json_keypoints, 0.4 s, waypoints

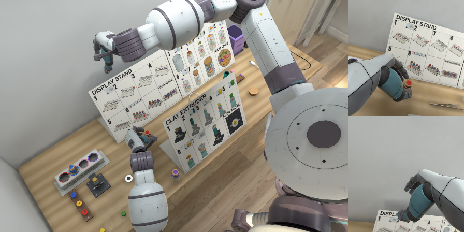R 810 -285 443, 34 -1 -94, 66 -71 24, 67, tips 21 14 153, 30 102 155, 6 102 155. L 647 -218 72, -15 -69 -71, -98 21 0, 33, tips 22 -31 153, 30 -84 154, 6 -85 154. Base. Camera 311 347 1185, 18 -53 -83, -95 -32 0
{"right": {"points": [768.8, -283.9, 555.8, 780.7, -253.5, 432.3, 838.5, -315.7, 453.6], "thumb": [21.5, 14.1, 153.5], "index": [30.1, 102.1, 154.6], "middle": [5.9, 102.0, 154.6]}, "left": {"points": [665.5, -135.7, 157.4, 621.3, -212.8, 72.5, 673.4, -224.1, 72.4], "thumb": [21.6, -30.9, 153.3], "index": [30.0, -84.2, 154.4], "middle": [5.8, -85.3, 154.2]}, "base": [0.0, 0.0, 0.000]}

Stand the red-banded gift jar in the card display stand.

{"right": {"points": [768.7, -283.4, 555.8, 780.4, -253.1, 432.3, 838.3, -315.1, 453.5], "thumb": [21.5, 14.0, 153.4], "index": [30.1, 101.9, 154.6], "middle": [5.8, 102.0, 154.6]}, "left": {"points": [664.3, -139.1, 150.5, 632.3, -218.9, 65.4, 660.6, -225.0, 65.4], "thumb": [21.3, -37.2, 152.8], "index": [30.0, -78.4, 153.7], "middle": [5.7, -80.2, 154.7]}, "base": [0.1, 0.0, 0.000]}
